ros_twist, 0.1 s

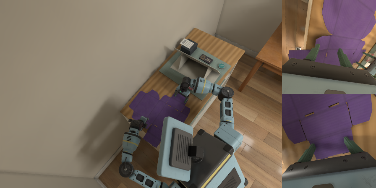R 542 -340 17, -3 31 -95, 99 10 0, 94. L 590 36 73, 11 -39 -91, 18 -90 40, 60. Base. Camera 122 207 1562, 41 -20 -89, -68 -72 -16

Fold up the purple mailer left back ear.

right_twist: {linear: {x: 0.000, y: 0.000, z: 0.000}, angular: {x: 0.00, y: 0.00, z: 0.00}}
right_gripper: {position: 0.096}
left_twist: {linear: {x: 0.013, y: 0.057, z: -0.142}, angular: {x: -0.41, y: -0.02, z: -0.03}}
left_gripper: {position: 0.060}
cmd_vel: {linear: {x: 0.000, y: 0.000}, angular: {z: 0.00}}
